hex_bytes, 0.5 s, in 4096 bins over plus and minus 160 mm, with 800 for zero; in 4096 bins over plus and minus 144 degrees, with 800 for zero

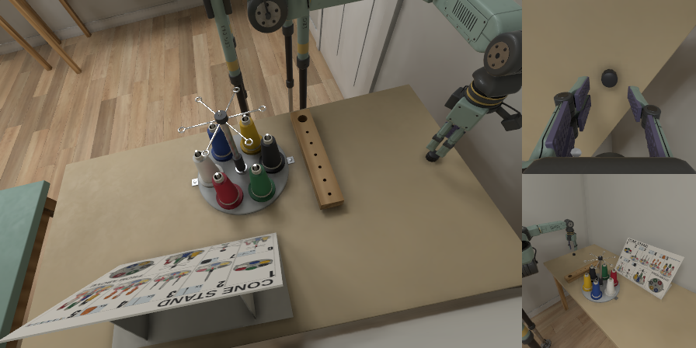R 391 564 380, 0 100 0, 76 -1 65, 50. Base. Camera 646, -11 87 49, 99 13 0

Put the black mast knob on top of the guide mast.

7F1802A86800800800960800800800
